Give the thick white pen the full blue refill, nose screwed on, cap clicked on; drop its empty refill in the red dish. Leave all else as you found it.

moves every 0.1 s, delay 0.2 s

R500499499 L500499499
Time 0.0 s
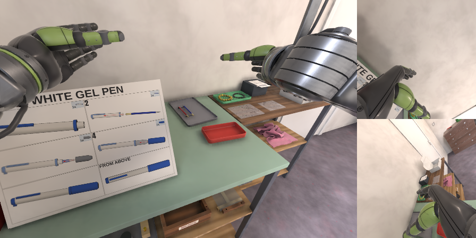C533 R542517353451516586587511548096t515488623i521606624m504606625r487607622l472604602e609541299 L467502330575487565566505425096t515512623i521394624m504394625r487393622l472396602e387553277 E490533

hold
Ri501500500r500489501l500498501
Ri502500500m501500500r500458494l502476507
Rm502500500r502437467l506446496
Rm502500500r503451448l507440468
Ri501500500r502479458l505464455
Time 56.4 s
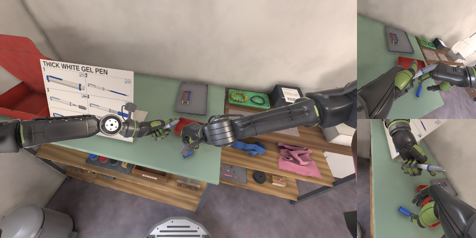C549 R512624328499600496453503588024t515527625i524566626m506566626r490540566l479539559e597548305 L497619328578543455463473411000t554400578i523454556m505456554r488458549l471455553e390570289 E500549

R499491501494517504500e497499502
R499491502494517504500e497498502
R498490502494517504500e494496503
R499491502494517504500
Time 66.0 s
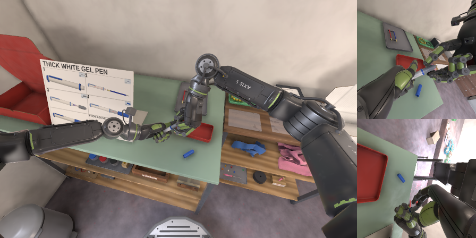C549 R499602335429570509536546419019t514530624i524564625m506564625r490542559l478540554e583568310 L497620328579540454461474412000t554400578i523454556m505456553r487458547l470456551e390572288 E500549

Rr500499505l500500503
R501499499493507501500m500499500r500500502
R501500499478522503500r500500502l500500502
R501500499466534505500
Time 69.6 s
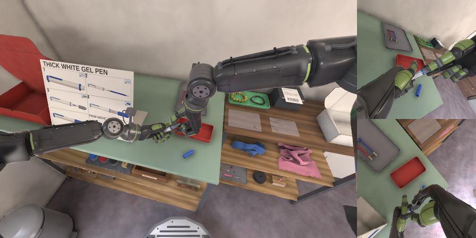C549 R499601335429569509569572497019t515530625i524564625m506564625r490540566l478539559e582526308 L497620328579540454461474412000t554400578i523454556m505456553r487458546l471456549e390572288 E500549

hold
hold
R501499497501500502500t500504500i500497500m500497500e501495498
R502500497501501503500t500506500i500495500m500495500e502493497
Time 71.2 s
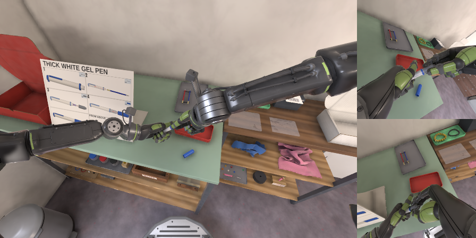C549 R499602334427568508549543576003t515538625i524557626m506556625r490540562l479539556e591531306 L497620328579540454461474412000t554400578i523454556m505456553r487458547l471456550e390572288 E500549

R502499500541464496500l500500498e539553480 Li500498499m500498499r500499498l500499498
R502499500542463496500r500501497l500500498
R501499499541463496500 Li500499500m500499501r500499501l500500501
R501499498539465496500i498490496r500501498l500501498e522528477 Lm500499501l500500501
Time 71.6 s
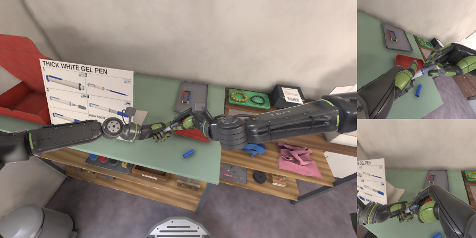C549 R499601335427568509500486599003t515539625i524557626m506555625r490540559l479540553e606551298 L497620328579540454462474411000t554400578i523454556m505456553r488458547l471456549e389572288 E500549

R501500498536467496500
R501501499531471496500r499501499l500501499 Ll500500501
R502502499525476496500 Lr500499500
R502502499521480497500
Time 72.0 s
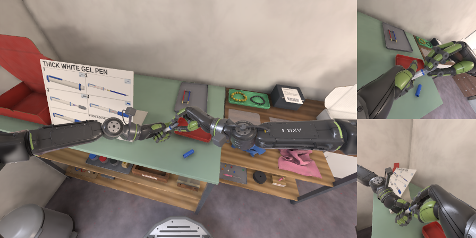C549 R499601334427568509455442568003t515539625i525557626m506555625r490542557l478541551e614565289 L497620328579540454461474411000t554400578i523454556m505456554r488458550l471456551e389572288 E500549

R502502499519482497500t500515495r500501499l500501499e492551481 Li500498499m500498498r500498496l500499497
R501501499521481498500
R500499500529473497500t500513496i498492497m500495498r500501499e478533500 Lm500498498
R500500499536466496500t501514495i498491497 Lr500499498
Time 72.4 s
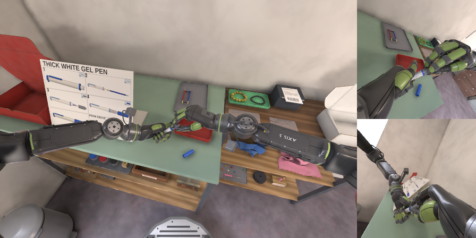C549 R499602335428568509437429531003t515539625i525557626m506555625r490543556l478542551e611586281 L497620328579540454461474411000t554400578i523454556m505456553r488458548l471456549e389572288 E500549

R499499499539462495500t501515495m499494497 Ll500500499
R499499499540461495500i497491497 Li500499500m500499500r500499501l500500501
R500499498540461495500
R500499498540462494500
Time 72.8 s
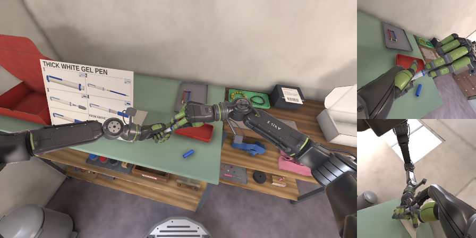C549 R499602335427568510436437455002t514539625i525557626m506555625r490543556l478542550e600591290 L497621328579540454461474412000t554400578i523454556m505456553r488458547l471457549e389572288 E500549

R500499498541462494500 Li500498499m500498499r500498498l500499498
R500498498541461494500
R500498498540462494500e480471524
R500499499540462494500
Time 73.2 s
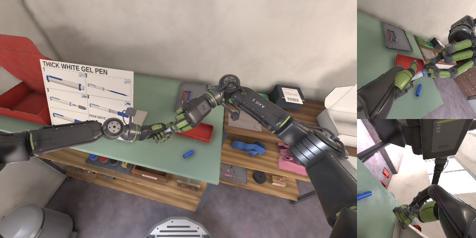C549 R499602335427567510475487404002t514539625i524557626m505555625r490543556l478542550e589582302 L497621328579540454461474412000t554400578i523454556m505456553r488458547l471456548e390572288 E500549

R500499499540462494500
R500498498537466495500t502511496i499493497m501497498
R501498498522480497500
R501499499507493499500t502513495i498492497m500496498
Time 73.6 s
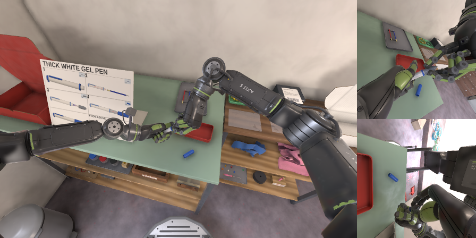C549 R499602335427567510529543414003t514538625i524557626m506555625r490543556l478542550e584572308 L497621328579540454461474412000t554400578i523454556m505456552r488458547l471457548e390572288 E500549

Rt502515495m500495498
Rt502516494i498492497
Rt501511497i499494498m500496499
Rt500503499i500498499m500499499
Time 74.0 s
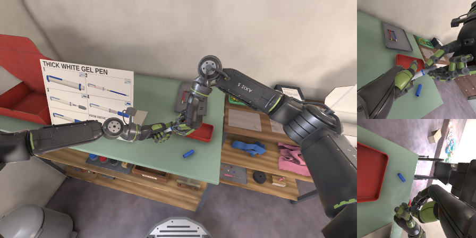C549 R499602335427568509534548419003t515538625i524557626m506556625r490543556l478542550e583571308 L497621328579540454461474412000t554400578i523454557m505456552r488458547l471457548e390572288 E500549

Rt500499500i500501500m500501500
Rt500497500i500504500m500504500
Rt500494500i500506500m500506500 Ll499500499
Rt501492499i499506500m500509500r500499502l500499501 Li500499499r499499499
Rm500504500r500498506l500499504
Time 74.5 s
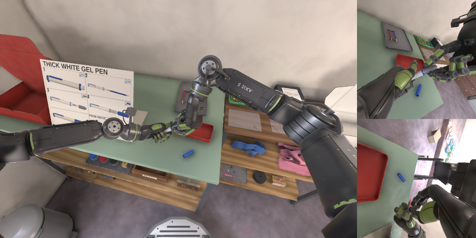C549 R499602335427568509534548419009t514535625i525559625m506558625r490543556l478542550e584571308 L497620328579540454461474412000t554400578i523454556m505456552r488458547l471457548e390572288 E500549

Rt501498500r500499505l501498507
Rr500497504
Rr500498504l500500502
R501499499497503500500t500501500l500500502
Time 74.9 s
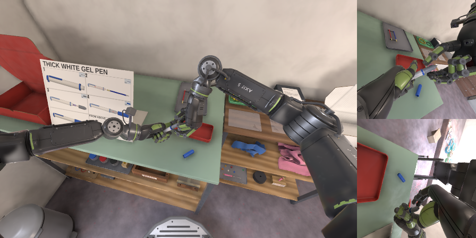C549 R499602335427568509534548419020t515528624i524564626m506564625r490541561l478540556e584571308 L497620328579540454461474412000t554400578i523454556m505456552r487458547l470457547e390572288 E500549

R501499499482517502500l501499502
R501500499467531504500r500501501l501499502
R501500499461537505500r500501501
R502500499460538506500r500501501
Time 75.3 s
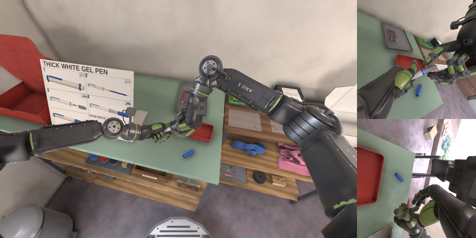C549 R499602335427568509519533407020t515529625i524564626m506563625r490539564l479539559e585575307 L497620328579540454461474412000t554400578i523454556m505456552r487458547l470457547e390572288 E500549

R502499498460538506500
R501500498460538505500
R501500498460538505500
R501499499460538506500
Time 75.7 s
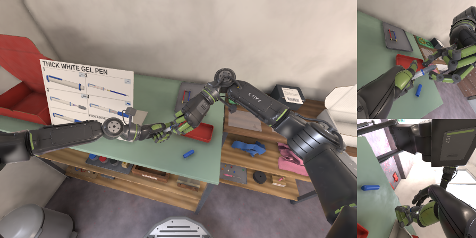C549 R499602335427568510464474411019t515529625i524564626m506563625r490540566l479539559e593585299 L497620328579540454461474412000t554400578i523454556m505456552r487458547l470457547e390572288 E500549

R501499499460538506500
R500499498461538506500
R500499498461538506500
R500499498462536505500
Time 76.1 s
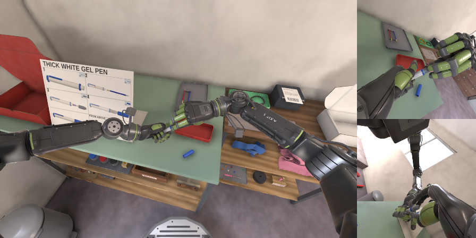C549 R499602335428568509432432473019t515529625i524564626m506563625r490540566l479539559e604590286 L497620328579540454461474412000t554400578i523454556m505456552r487458547l470457547e389572288 E500549

R499498498469530504500
R499497498477523504500
R498497498480520504500
R499497499479520504500e503451520
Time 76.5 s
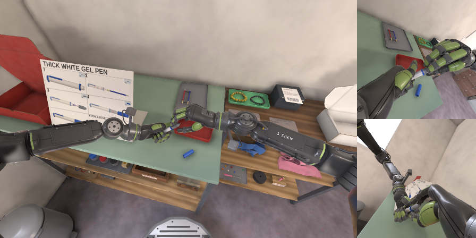C549 R499602335427568509441431542019t515529625i524564626m506563625r490540566l479539559e614580283 L497620328579540454461474412000t554400578i523454556m505456552r487458547l470457547e389572288 E500549

R500497499475523503500e496456520
R500499499472526503500
R500499499468530503500e486468521
R500499500463534504500
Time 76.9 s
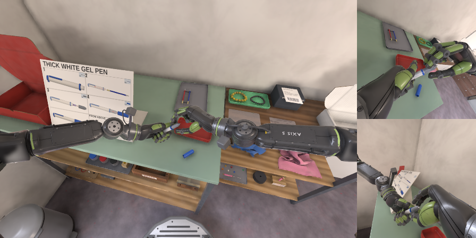C549 R499602334426567509464450579019t515529625i524564626m506563625r490540566l479539559e613562291 L497620328579540454461474412000t554400578i523454556m505456552r487458547l470457547e389572288 E500549

R499499500460537504500e474474526
R498499499459537504500
R498498499460537504500
R498497499460537505500e472484518
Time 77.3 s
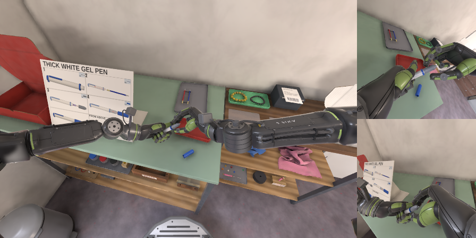C549 R499602335427567509514502599019t515529625i524564626m506563625r490540566l479539559e603551301 L497620328579540454461474412000t554400578i523454556m505456552r487458547l470457547e389572288 E500549

R498498499459538505500
R498498500459538505500e476492513
R498498500466531505500
R498496500478520504500
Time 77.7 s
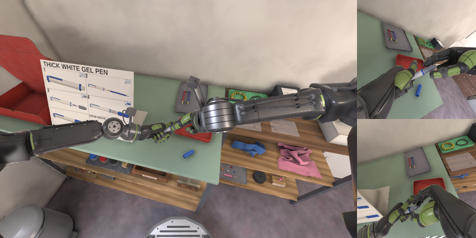C549 R500603334428568510559555559019t515529625i524564626m506563625r490540566l479539559e593547307 L497621328579540454461474412000t554400578i523454556m505456552r487458547l470457547e390573288 E500549

R499497500486512503500
R500499499489510502500
R498499499490509501500e495522503 Le501501500
R498498500491509501500e492556501
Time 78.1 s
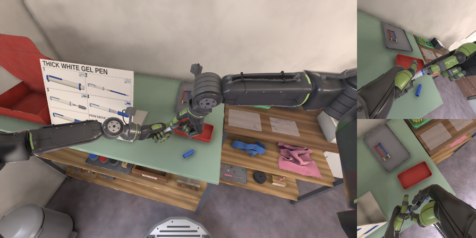C549 R499602335427568509568570520019t515529625i524564626m506563625r490540566l479539559e590547309 L497620328579540454461474412000t554400578i523454556m505456552r487458547l470457547e390572288 E500549

R501500500490509502500e484578496
R503501500490510502500e476578491
R503501500493508501500e477554491
R502500499497504500500
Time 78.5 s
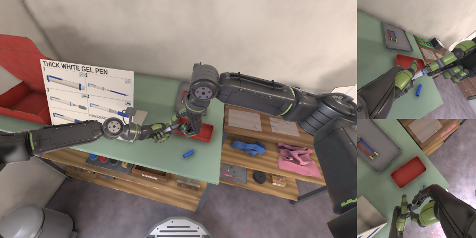C549 R499601334427568508568573500019t515529625i524564626m506563625r490540566l479539559e584574307 L497620328579540454461474412000t554400578i523454556m505456552r487458547l470457547e390572288 E500549

hold
hold
R500500500t500502500i500498500m500500501
R499500500500501501500t500506500i500494500m500496501
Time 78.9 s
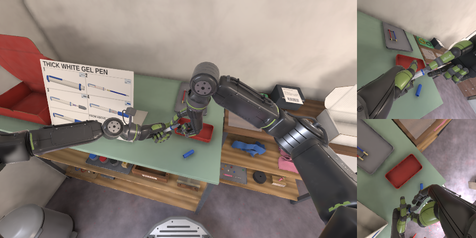C549 R499602335427568509568573493019t515529625i524564626m506563625r490540566l479539559e581580306 L497620328579540454461474412000t554400578i523454556m505456552r487458547l470457547e390572288 E500549

R498500499500501502500e498506498
Rt500506500i500494500m500494500
Rt500505500i500494500m500494500
Rt500500499m500494500
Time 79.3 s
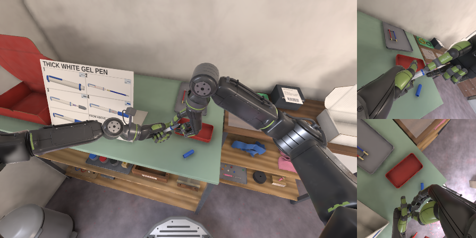C549 R498602335426567510566575492009t515535625i524558626m506559626r490540566l479539559e580582306 L497621328579540454461474412000t554400578i523454556m505456552r487458547l470457547e390572288 E500549

R501499499503497500500t500500499i500499499
R500499499518485498500t500509497i499496498m500498498
R500499499533471496500t501516496i499494498m500497497r500500497l500500498
R501498498540464495500t501517495i498493498m500496497
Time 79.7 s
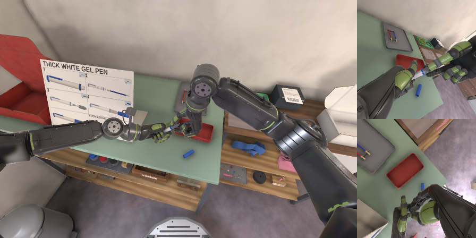C549 R498602335426566510567574507006t515535624i524556626m506555626r490540566l479539559e582581305 L497621328579540454461474412000t554400578i523454556m505456552r487458547l470457547e390572288 E500549

R502498498541463495500t501516495i498491497m499493497r500500497l501500497
R502499498541463495500r500500497e535498481
R501499499542463494500t501514495l501501498
R501499499542463495500r500500497l500500498
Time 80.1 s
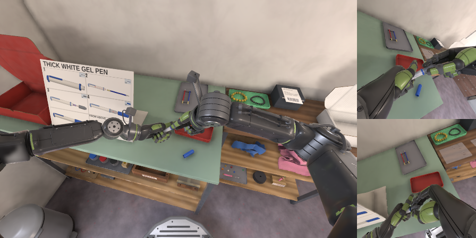C549 R498602335426566509548542577003t515538624i525556626m506556625r490540562l479539556e595581300 L497620328579540454461474412000t554400578i523454556m505456552r487458547l470457547e390572288 E500549

R501499499541463495500e537498471
R501499498541463495500r500501497l500500498
R501499499542463495500
R501500499542463496500i497491496r500501498l500501498 Li500499500m500499501r500499501l500500501
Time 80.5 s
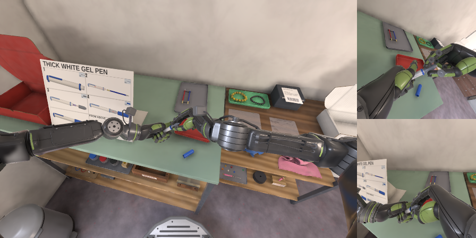C549 R498602335426567509497483599003t515538624i525556626m506555625r490540559l479539554e609579288 L497620328579540454461474412000t554400578i523454556m505456552r487458547l470457547e389572288 E500549

R501500499541463496500 Lm500499500
R501500499541463495500
R501500499541463495500r499501499l500501499 Lm500499500
R500500499540463495500e487501514 Li500498499m500498499r500499498l500499498
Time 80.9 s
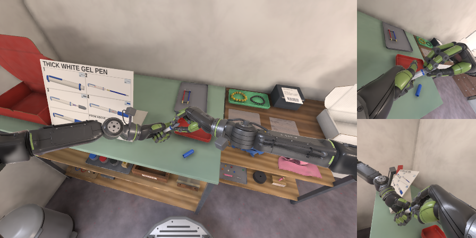C549 R499602335426567511449434555003t515538624i524556626m506555625r490541557l478540552e614577284 L497620328579540454461474411000t554400578i523454556m505456553r487458548l470457548e389572288 E500549

R500499499540462495500 Lr500498497
R500499499540462494500r500502499 Lr500499498
R500499498540463494500 Lm500498500
R499498498540463494500
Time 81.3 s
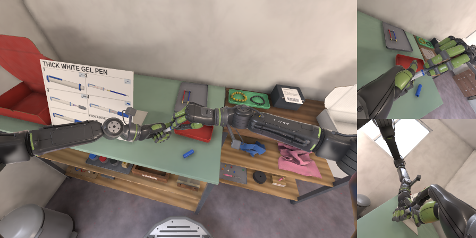C549 R499602335426566511433429476003t515538624i524556626m506555625r490542556l478541551e607576292 L497621328579540454461474411000t554400578i523454556m505456552r487458547l470457547e389572288 E500549

R499498498541462494500 Li500499500m500499501r500499502l500500501
R500498498541462494500
R500499498540463494500 Lr500499501
R499499498540463494500 Lr500499500l500500501
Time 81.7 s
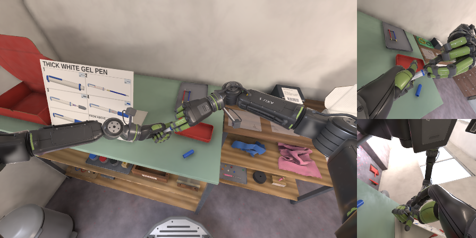C549 R499602335426566511462471412003t515538624i524556625m505555625r490543556l478541551e596570302 L497621328579540454461474412000t554400578i523454556m505456553r487458549l471457548e389572288 E500549

R499498499541463494500 Li500498499m500498499r500499498l500499499
R500498499541463494500 Lr500498497l500499498
R500498498538465494500
R500498498524478496500 Lr500499498
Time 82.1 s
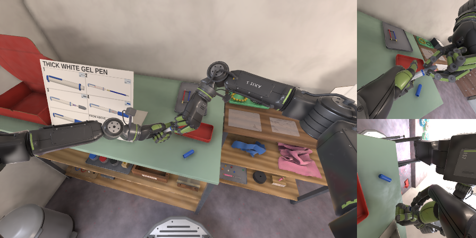C549 R499602335425566510515531406003t515538624i524556625m505555625r490543556l478541551e588561309 L497621328579540454461474412000t554400578i523454556m505456553r487458548l471457548e390572288 E500549

Li500499500m500499500r500499501l500500501
hold
hold
Rt500507498i499496499m500497499 Li500498499m500498499r500499497l500499498
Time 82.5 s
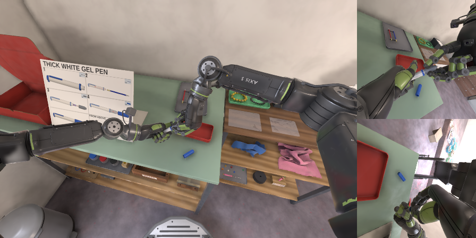C549 R499602335426566510533549419003t515538624i524556625m506555625r490543556l478541551e587558310 L497620328579540454461474412000t554400578i523454556m505456553r488458548l471457548e390572288 E500549

Rt501500500i500500501m500499500 Lr500498497
Rt500498500i500502500m500502500
Rt500496500i500504500m500504500
Rt500494499i500508499m500509499r500499502l500500502
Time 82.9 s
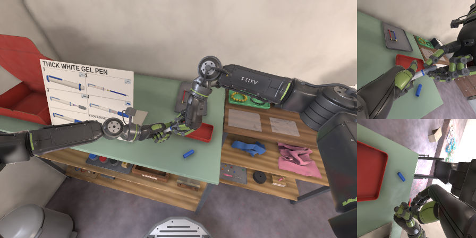C549 R499602335426567510533549419006t515535625i524557626m505556626r490543556l478541551e587558310 L497620328579540454461474411000t554400578i523454556m505456553r488458547l471457546e390572288 E500549

Rt500494499m500508500r500496504l500499504
Rt500497500i500503500m501504500r500499505l500499503 Lr500499499
Rr500499503l501498505
Rr500501504l501500503
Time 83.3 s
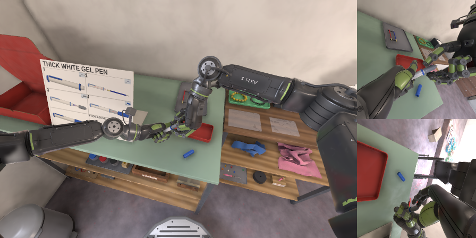C549 R499602335426567510533549419020t515529624i524564625m506564625r490541560l478540554e587558310 L497620328579540454461474412000t554400578i523454556m505456552r488458547l471457546e390572288 E500549

Rl501500502
R501499499491508501500r500500503l500500502
R501500499475523504500
R501500499463533505500r500500502
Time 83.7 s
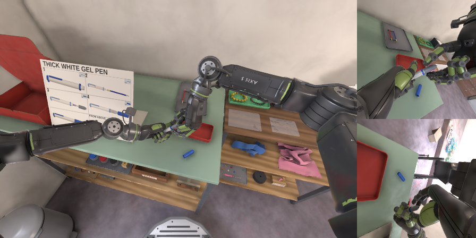C549 R499602335426567510529545415020t515529624i524564626m506564625r490541564l478540558e587558310 L497620328579540454461474412000t554400578i523454556m505456552r488458546l471457546e390572288 E500549

R501500499459537506500r500500502e513521490
R501500499459537506500r500499501
R502500499459537506500
R502499498460537506500
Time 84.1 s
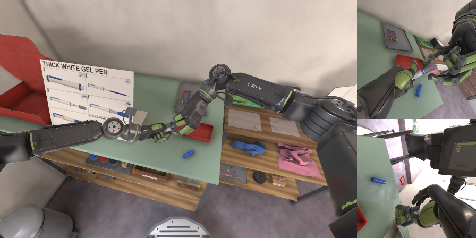C549 R499602335426567510478489403020t515529624i524564626m507564625r490541566l478540559e592567305 L497621328579540454461474412000t554400578i523454556m505456552r488458546l471457546e390572287 E500549

R501499498460537506500
R500499498459537506500
R500499498459537506500
R500499498460537506500
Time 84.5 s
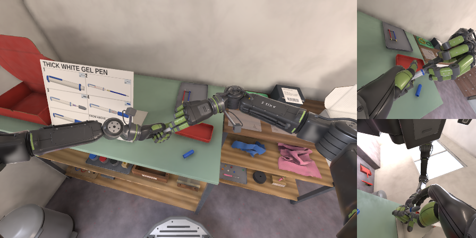C549 R499602335426567510438438452020t515529624i524564626m507564625r490540566l478540559e604576295 L497621328579540454461474412000t554400578i523454556m505456552r488458546l471457546e389573288 E500549

R500499498460537506500
R500498498460537506500
R500498498460537506500
R499498499460537505500
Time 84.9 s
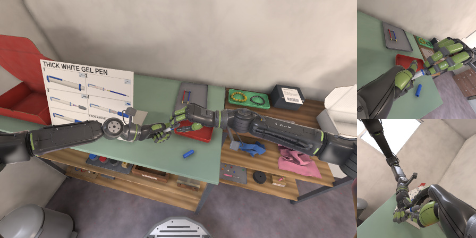C549 R499602335426566509439427532020t515529624i524564626m507564625r490540566l478540559e613578285 L497621328579540454461474412000t554400578i523454556m505456552r488458546l471457546e389573288 E500549

R499498499460537505500
R499498499460537505500
R499499498459537505500
R499498498459537505500
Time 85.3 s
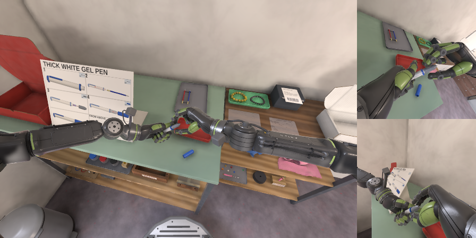C549 R499602335425566510480464591020t515529624i524564626m507564625r490540566l478540559e613578285 L497621328579540454461474412000t554400578i523454556m505456552r488458546l471457546e389573288 E500549

R499498499459537505500e469505528
R498498499459537505500
R498497500459537505500e461499530
R498497500459536505500
